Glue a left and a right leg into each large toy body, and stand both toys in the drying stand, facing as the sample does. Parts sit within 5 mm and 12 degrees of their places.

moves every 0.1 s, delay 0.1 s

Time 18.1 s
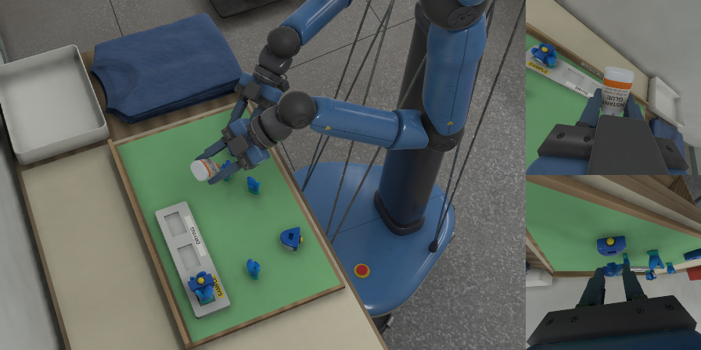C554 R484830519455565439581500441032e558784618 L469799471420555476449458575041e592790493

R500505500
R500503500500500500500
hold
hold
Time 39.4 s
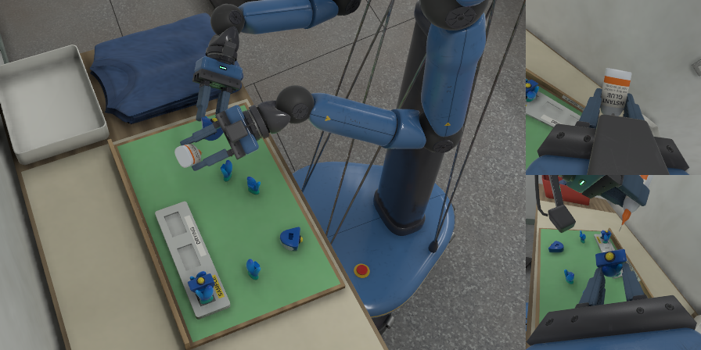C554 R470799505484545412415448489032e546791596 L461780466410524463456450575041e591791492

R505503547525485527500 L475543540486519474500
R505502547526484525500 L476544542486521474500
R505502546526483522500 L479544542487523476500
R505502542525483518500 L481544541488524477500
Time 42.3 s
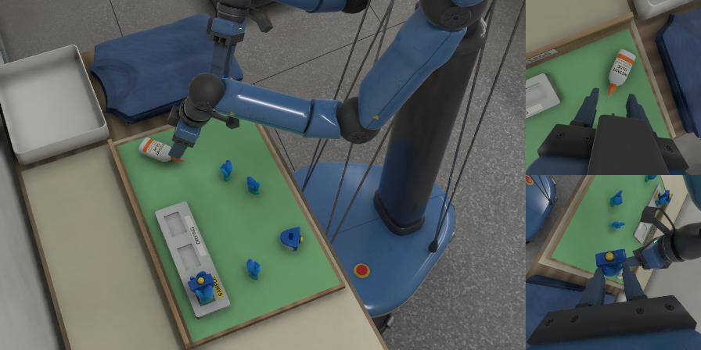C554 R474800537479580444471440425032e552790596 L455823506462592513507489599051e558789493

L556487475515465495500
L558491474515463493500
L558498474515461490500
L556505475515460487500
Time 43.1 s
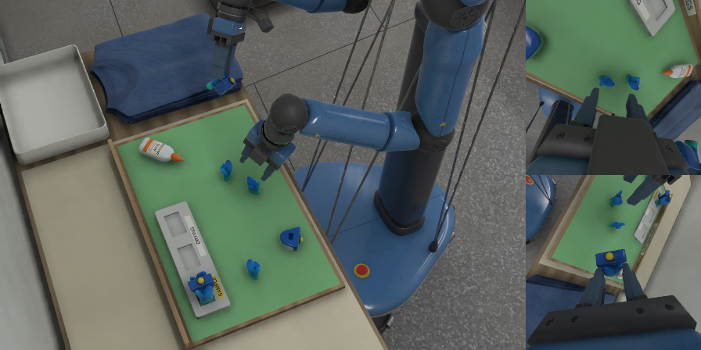C554 R474800537478580444471440425032e552790597 L496823489474596513419470551051e586791492

L501507500
L500503500
hold
L500500500
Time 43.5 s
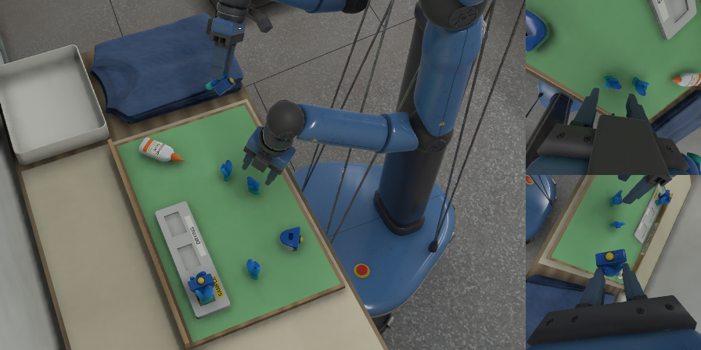C554 R473800537479580444471440425032e552790597 L496826489476596514417472548051e586791492

hold
hold
L498509502
L496519503500500499500
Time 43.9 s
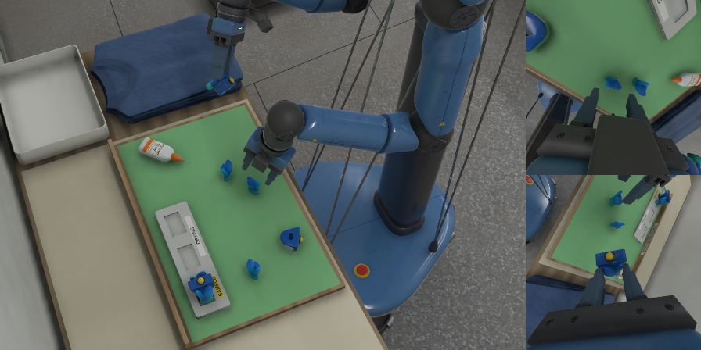C554 R474800537478580444471440425032e552790597 L496826489476596514417472548051e586791492

L495524503
L495524503
L496517503
L498508502
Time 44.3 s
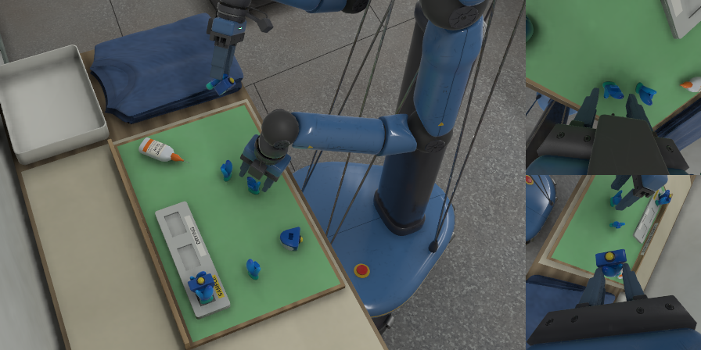C554 R474800537478580444471440425032e552790597 L494836490477596514416473548051e586791492

L499503500
hold
hold
L500499500500500500460
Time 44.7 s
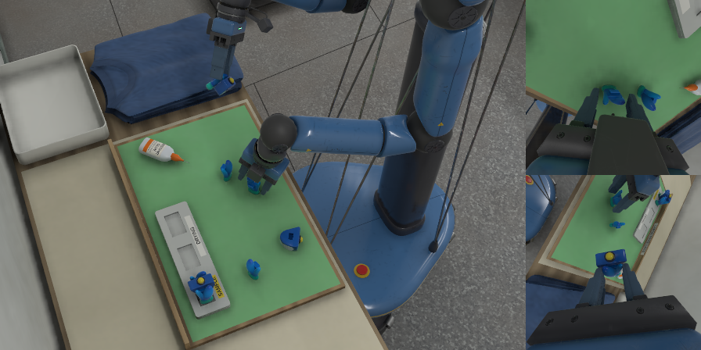C554 R474800537478580444471440425032e552790597 L493838490477596514416473548051e586791492

L500499500500500500460
L500500500500500500460
hold
L501500500500501500460
L500499500500500500466
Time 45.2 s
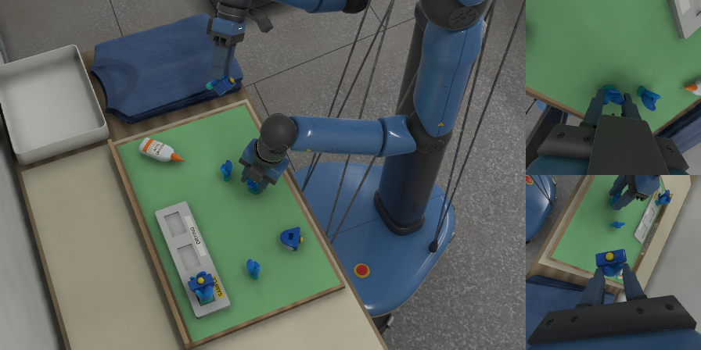C554 R474800537478580444471440425032e552790597 L493838490477596514417473548033e586791492

hold
L500500501
hold
hold
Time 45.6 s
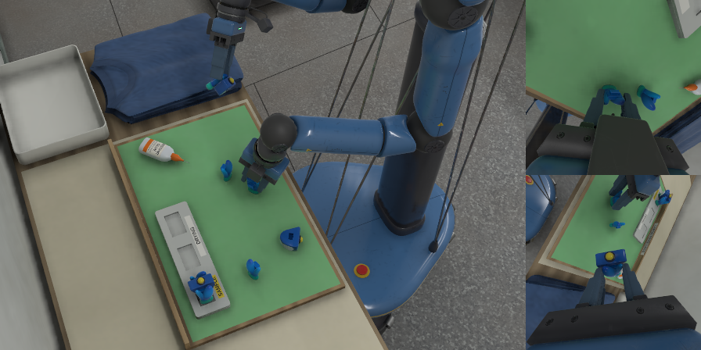C554 R474800537478580444471440425032e552790597 L493838490477596514416473548033e586791492

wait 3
R496500489500496500500 L499489499499503502500
R492500475500493501500 L498478497496507505500
R486500460500490501500 L492474492489517510500
R481500448499488501500 L485474487482528514500
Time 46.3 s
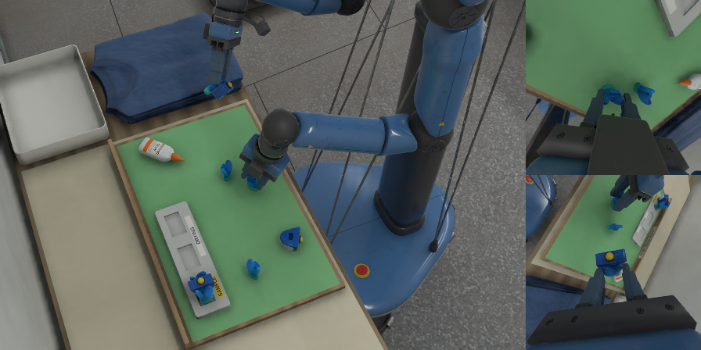C554 R472800532481580443476440423032e547791595 L493833490474596512420471553033e586791492

R479500442499487500500 L481477483478534514500
R480500441500488499500 L479481481475536512500
R480499441502490497500 L477483481472536510500
R481499444502492497500 L475483483470535508500
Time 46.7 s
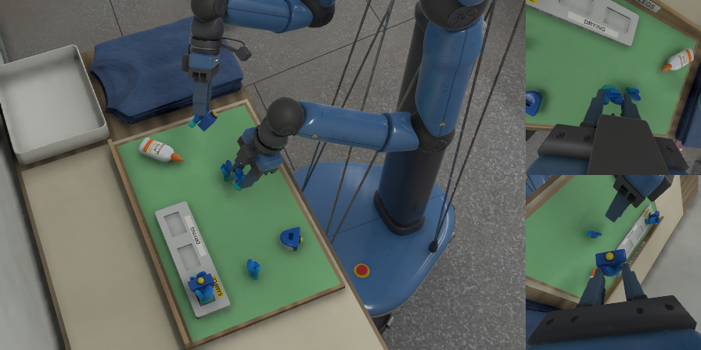C554 R463801505493581441491441420032e521789579 L484822482456590497467487594033e586791492

R484499456502494497500 L473483486470534506500
R488500468502495497500 L471483490472531505500
R493500481 L474484498479523503500
R497499490500499499500 L479486504488513502500
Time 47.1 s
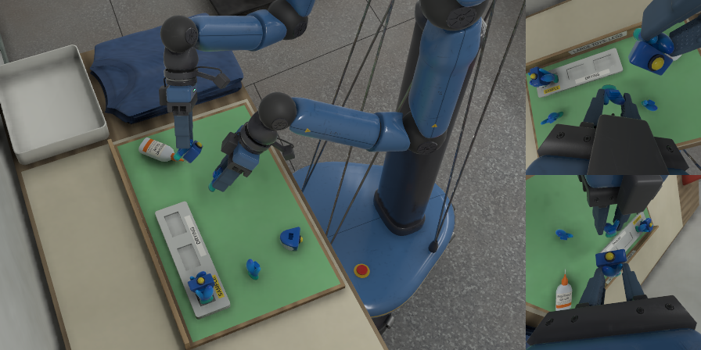C554 R457801488502583444496444417032e511785568 L473816476445582485510524597033e582791492

R499499496 L486490505495506501500
R499499498 L493495504
L497497502
L498498501
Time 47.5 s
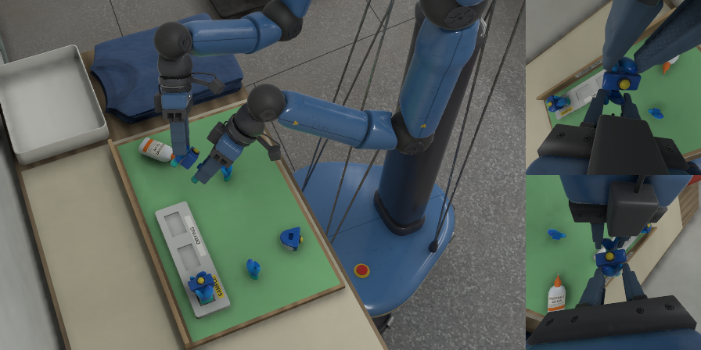C554 R456801485503583444496444417032e509783566 L466812478442580483521535591033e576791491

hold
hold
L501500500
hold
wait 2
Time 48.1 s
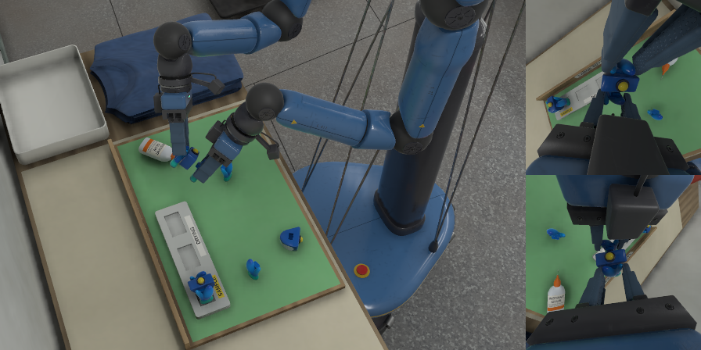C554 R456801485503583444496444417032e509783566 L466811478442580483521535591033e575791491

L497499502499501501500
L494497503499502501500
L494496504
L494496503
L495496503
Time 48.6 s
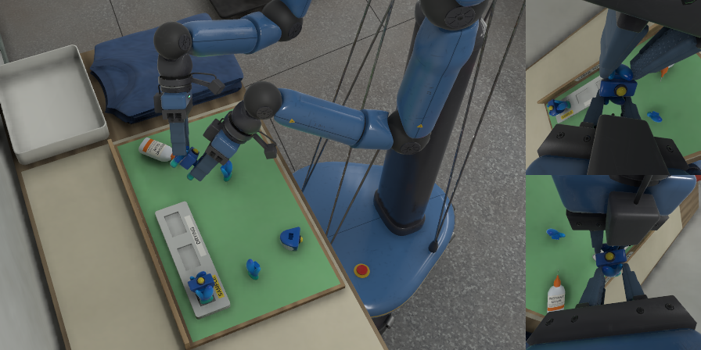C554 R456801485503583444496444417032e509783566 L464811479441579483523536591033e574791491

L497497502
L498497502
L498497502500501500500
R502501499
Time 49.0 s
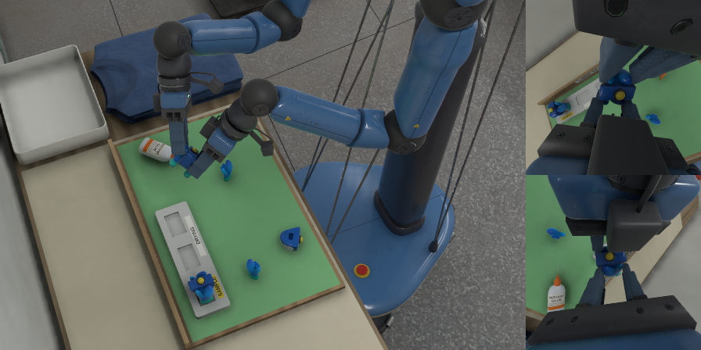C554 R455800485503583444496444417032e509783566 L463810480442579483523536591033e572791491

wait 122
R502501499 L499498501
R501500499 L500499501
R501500500 L500499500
L500500500500500500500
L501500500
L502501499
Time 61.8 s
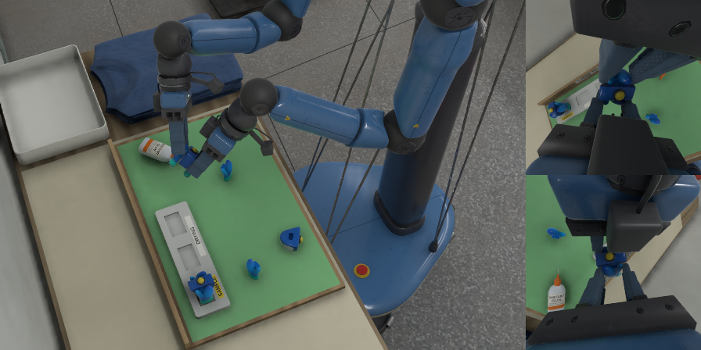C554 R455800485503583444496444417032e509783566 L463810480442580483523536591033e572791491

hold
hold
hold
L501500500500500500517
hold
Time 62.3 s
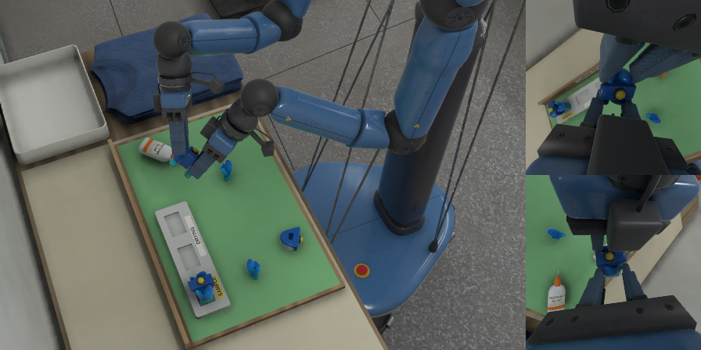C554 R455801485503583444496444417032e509783566 L463810480442580483523536591033e572791491

hold
hold
hold
hold
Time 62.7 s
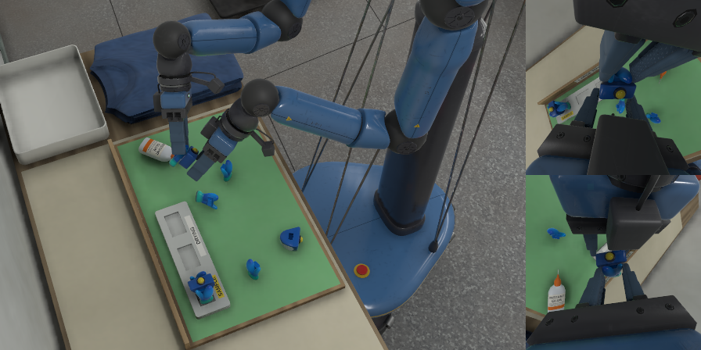C554 R455801485503583444496444417032e509783566 L463810480442580483523536591050e572791491

hold
hold
hold
L506491502
